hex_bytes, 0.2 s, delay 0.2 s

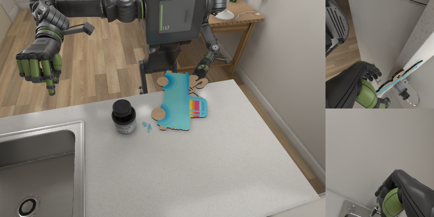R -267 337 315, 8 73 -68, 8 -68 -73, 0, tips 21 44 80, 17 48 125, 6 44 75, -10 40 66, -22 39 60. L 215 660 762, -60 -33 -73, 15 -94 31, 59, tips 15 -10 124, 21 -84 125, 4 -84 125, -12 -85 122, -27 -87 109. Camera 662, 3 78 62, 100 -4 0

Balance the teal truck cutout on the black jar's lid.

7FD806802800800800FFF8008008008008008008008008008008008008008008007D97B08D880F91086E91D8018608018007C38018007C38018007EB8018007D6803
